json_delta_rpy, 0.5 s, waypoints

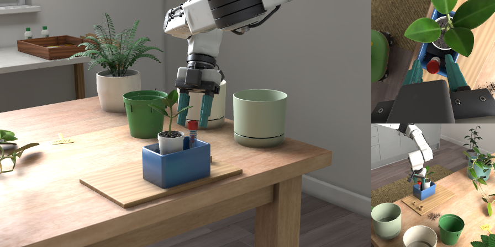R 725 184 141, -17 40 -90, 92 39 0, 44. Camera -249 1175 532, 68 -68 -27, -71 -71 -1

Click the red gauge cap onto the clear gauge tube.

{"arm": {"position": {"x": -12.4, "y": -18.1, "z": 40.1}, "grip": 0.63}}
